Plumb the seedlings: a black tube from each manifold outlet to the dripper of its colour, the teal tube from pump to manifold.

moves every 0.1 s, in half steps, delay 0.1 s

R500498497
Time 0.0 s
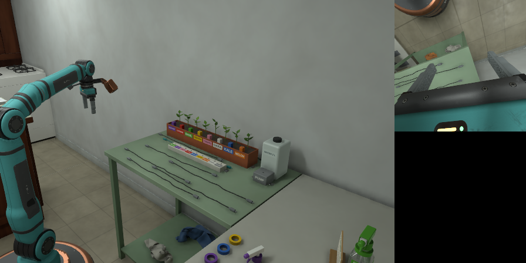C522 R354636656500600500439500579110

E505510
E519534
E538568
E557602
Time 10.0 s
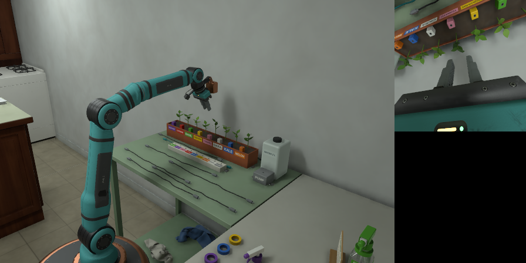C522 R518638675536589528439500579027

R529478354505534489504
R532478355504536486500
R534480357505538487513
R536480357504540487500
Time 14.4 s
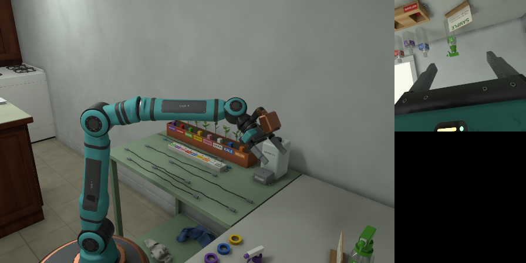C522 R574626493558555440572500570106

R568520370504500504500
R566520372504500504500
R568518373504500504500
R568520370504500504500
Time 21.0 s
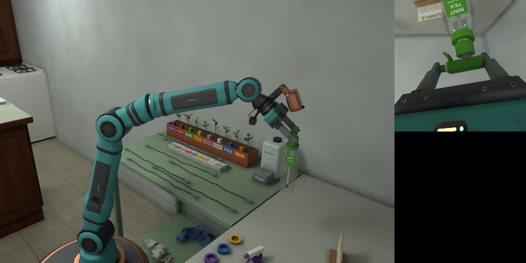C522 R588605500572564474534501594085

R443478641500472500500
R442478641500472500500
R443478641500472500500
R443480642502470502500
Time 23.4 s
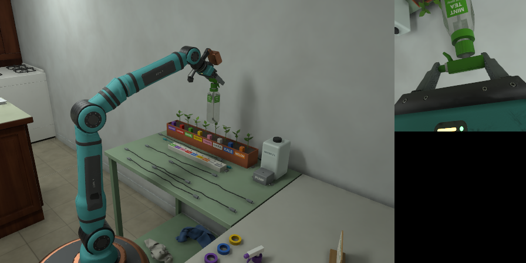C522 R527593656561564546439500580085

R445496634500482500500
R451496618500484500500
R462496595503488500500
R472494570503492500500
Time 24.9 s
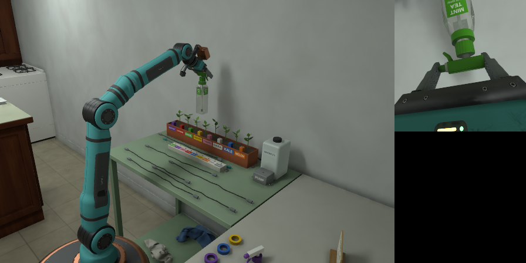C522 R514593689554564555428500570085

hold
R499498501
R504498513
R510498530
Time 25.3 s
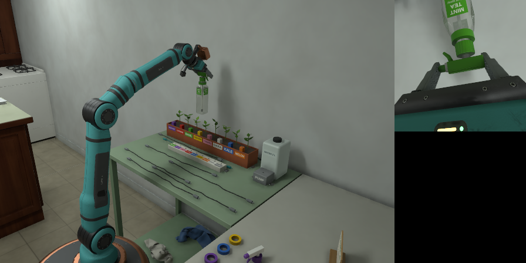C522 R514593689554564555428500570085

R519500557
R527504582
R533512608
R534526621
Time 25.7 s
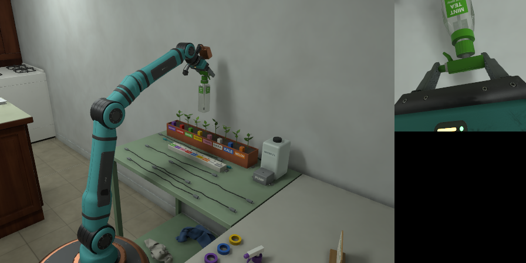C522 R518593701554564555429500570085

R523558609
R509590581
R492616544
R483632520
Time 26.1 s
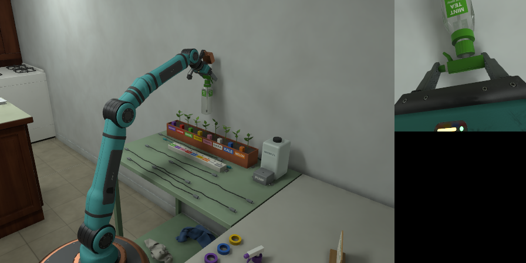C522 R522606720554564555429500570085

R482640507
R482644507
R483628508
R481610510
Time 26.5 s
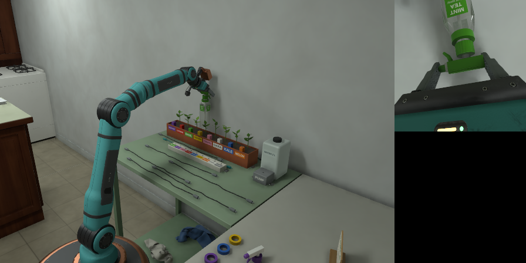C522 R519631723554564555428500570085

R483580508
R484554507
R483528511
R474512519
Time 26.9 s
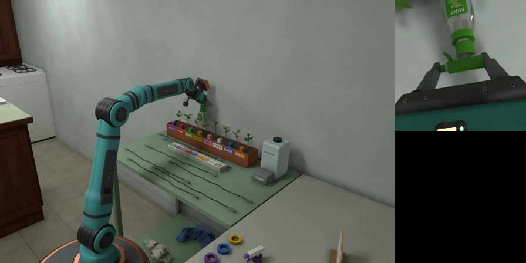C522 R516646725554564555428500570085

R460502536
R446496550
R437496559
R433496560
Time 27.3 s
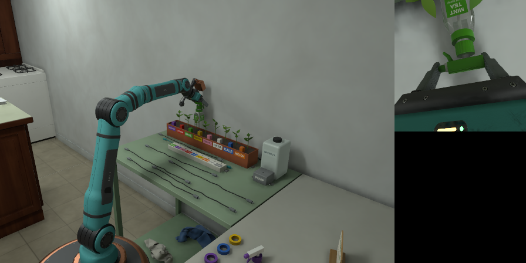C522 R509647732554564555429501570085

R433496560501498501500
R434496559
R434496561
R434498561
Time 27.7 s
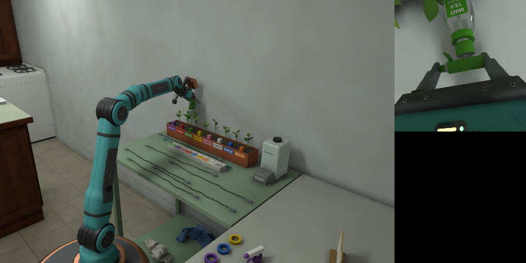C522 R497647744553564555428500570085

R434496561
R437496555
R453496543
R471496525
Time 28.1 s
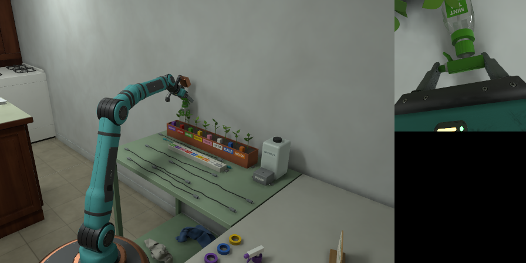C522 R485647755553564555428500570085

R490482507
R503464494
R513438485
R522416479
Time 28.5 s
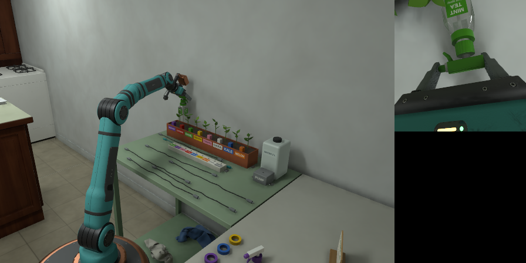C522 R483644757553564555428500569085

R527390474
R532372470
R535364467
R538364464
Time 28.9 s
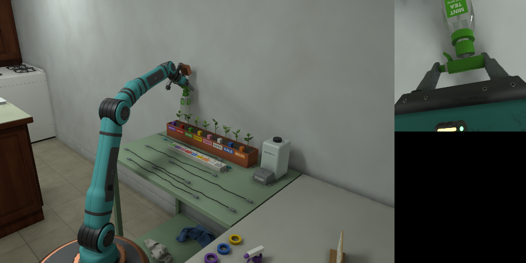C522 R488625752553565555428500569085

R542368460
R542374449
R533396419
R519424390
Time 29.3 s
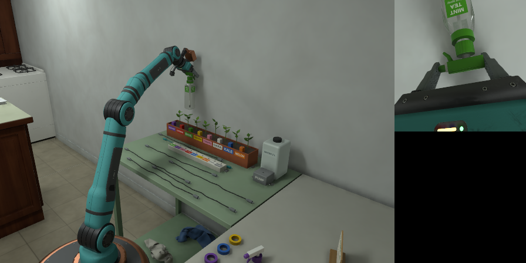C522 R496602745553565555428500569085

R506450367
R497466358
R493484371
R491492389
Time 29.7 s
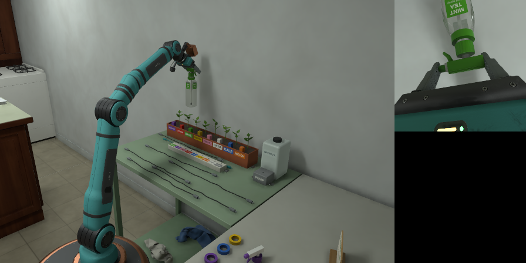C522 R497593722553564556428500569085

R493496415
R496496440
R498496466
hold
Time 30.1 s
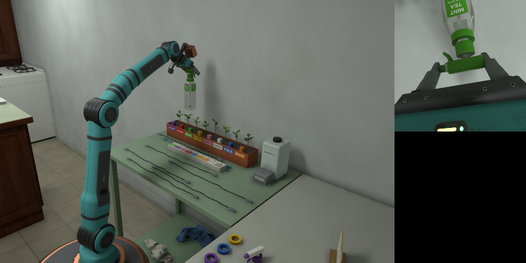C522 R496593708553564555428499569085

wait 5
R499496496
hold
hold
R505496482500502500500
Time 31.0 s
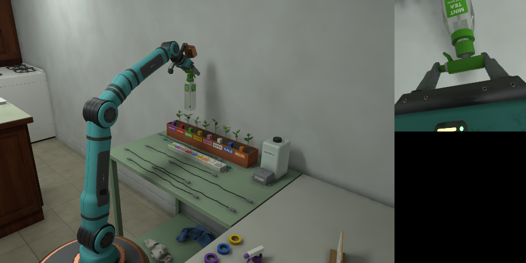C522 R496593707553564555428500569085

R513496462500504500500
R527496433500506500500
R538496410500508500500
R551498384500512500500
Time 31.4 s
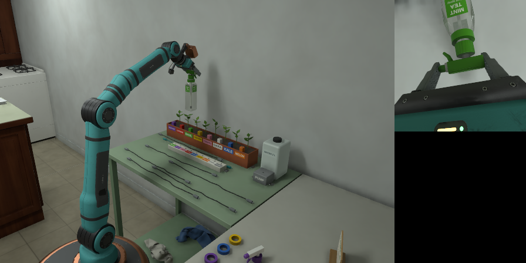C522 R498592702554564554429500571085

R556498365500516500500
R562498355500518500500
R563498352499520499500
R564500353498522499500
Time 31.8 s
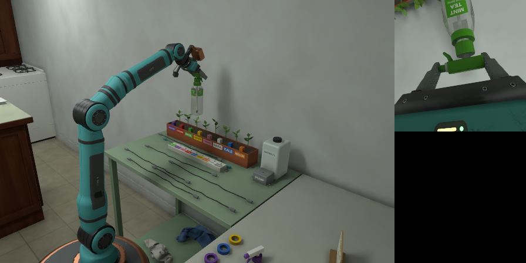C522 R508593679558564550435499576085

R563502353498522499500
R561502354500522500500
R561502352500522500500
R561500351500524500500
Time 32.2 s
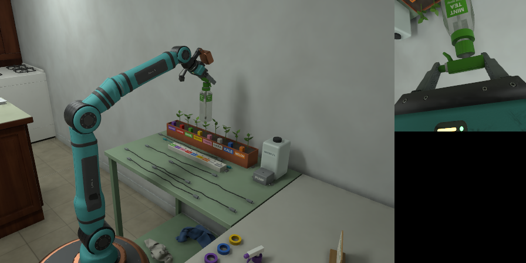C522 R520593653564564542446500584085

R562502353498524499500
R563504354498526499500
R561504354498526499500
R561506352500526500500
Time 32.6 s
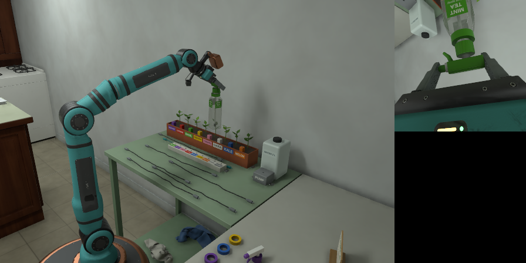C522 R531594626570564532458500591085

R561506352500526500500
R563506353500528500500
R561506356498528499500
R561506355498528499500
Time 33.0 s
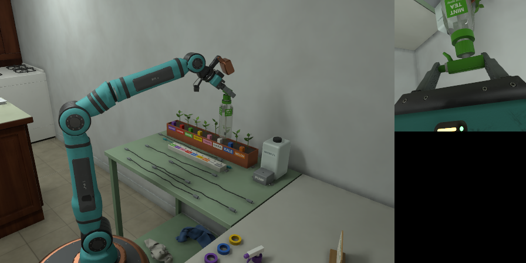C522 R542596600574564521473499596085

R561508354498528500500
R561508353500528500500
R560510353500530500500
R559510355500530500500
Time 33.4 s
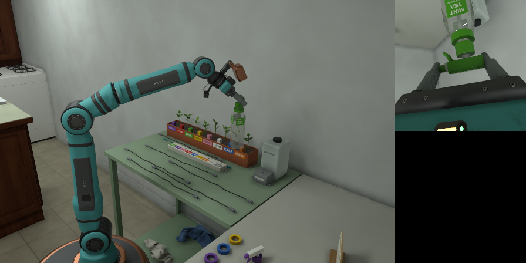C522 R554598573576565508490500599085

R561512355498530500500
R560512355498528498500
R559512354498528498500
R559514355500528498500
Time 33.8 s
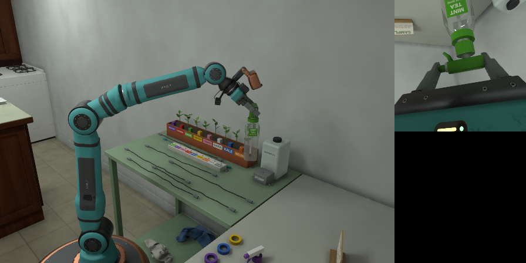C522 R565600547576565494508500600085

R560514356500528500500
R560516355500528500500
R560516355498528500500
R561514355498526499500
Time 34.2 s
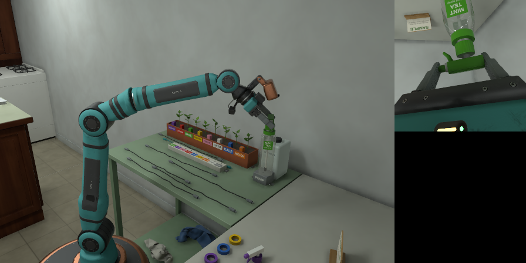C522 R576603521574565482524499597085

R561514355498526499500
R561514355499526498500
R560516355500526500500
R560516357500524500500
